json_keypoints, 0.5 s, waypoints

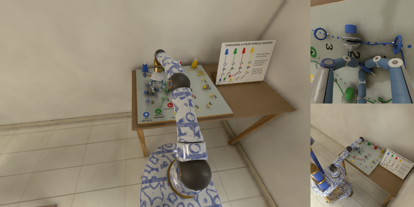R 614 76 782, -33 17 -93, 83 -42 -37, 17, tips 0 -18 132, 14 8 131, -14 8 131. Base. Head -6 51. Camera 15 142 1386, 62 -7 -78, -11 -99 0
{"arm": {"points": [653.5, 55.0, 893.6, 598.0, 83.4, 789.4, 629.0, 67.8, 775.4], "thumb": [0.0, -17.9, 132.1], "index": [14.3, 7.6, 131.0], "middle": [-14.0, 7.9, 130.7]}, "base": [0.0, 0.0, 0.000], "head": [-0.113, 0.897]}

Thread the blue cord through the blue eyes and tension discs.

{"arm": {"points": [653.6, 55.0, 893.3, 596.9, 84.1, 789.7, 630.2, 67.2, 774.5], "thumb": [0.0, -18.2, 132.0], "index": [16.4, 8.7, 131.2], "middle": [-15.1, 8.8, 131.1]}, "base": [-0.2, -0.1, 0.000], "head": [-0.111, 0.897]}
